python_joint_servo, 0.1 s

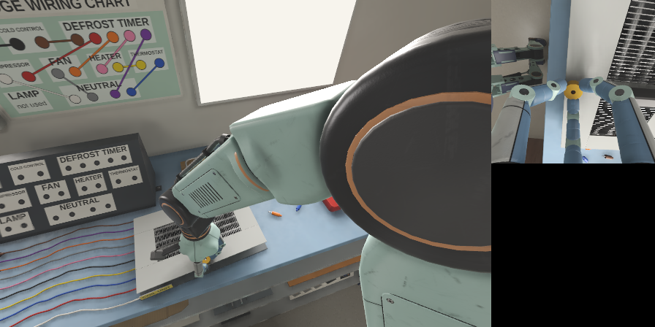R joints -33 10 122 -9 39 59, 311 212 72, 1 1 -100, 94 -34 1, 20, tips 0 -18 147, 15 9 147, -15 9 147. Torso joints 210. Base. Camera 54 185 633, 69 -22 -69, -30 -95 0
arm.servo_j([-0.577, 0.175, 2.129, -0.151, 0.681, 1.028])
arm.gripper.move(0.020)
arm.move_thumb(0.000, -0.018, 0.147)
arm.move_index(0.015, 0.009, 0.147)
arm.move_middle(-0.015, 0.009, 0.147)
torso.move(0.210)
base.move(0.000, 0.000, 0.000)

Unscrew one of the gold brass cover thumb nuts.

arm.servo_j([-0.574, 0.179, 2.121, -0.145, 0.691, 0.500])
arm.gripper.move(0.005)
arm.move_thumb(0.000, -0.008, 0.142)
arm.move_index(0.004, 0.002, 0.140)
arm.move_middle(-0.003, 0.002, 0.140)
